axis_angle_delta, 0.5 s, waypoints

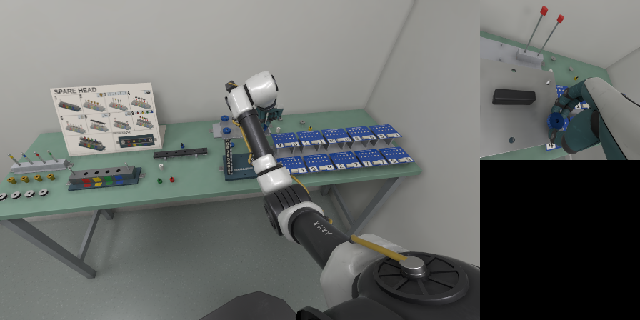R 585 -413 244, 1 1 -100, 61 -79 0, 21, tips 13 27 124, 24 63 126, 6 63 125, -10 41 57, -21 41 52. Base. Head -28 45. Camera 67 -42 713, 62 -33 -71, -47 -88 0

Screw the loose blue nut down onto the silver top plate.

position: 0.1 0.1 0.0; rotation: -0.01 0.01 -1.00 51.8; gripper: 0.6; thumb: 0.5 1.5 -0.4; index: -0.1 -0.8 -0.2; middle: 0.0 -0.6 -0.2; ring: 0.0 0.2 -0.1; little: 0.0 0.1 -0.1
base: 0.0 0.0 0.0
